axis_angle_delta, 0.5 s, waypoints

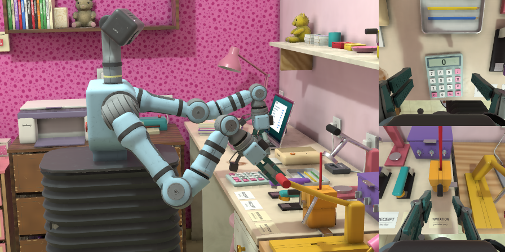R 500 -305 155, 68 -1 -74, -1 -100 0, 48. L 581 212 114, 10 0 -99, 0 -100 0, 120. Camera 38 -1960 657, 12 97 -19, 99 -12 -2

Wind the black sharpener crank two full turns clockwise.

right position: -2.0 0.0 2.3; rotation: 0.05 -1.00 0.02 7.1
left position: -0.1 0.0 0.0; rotation: 0.58 -0.80 0.14 0.1
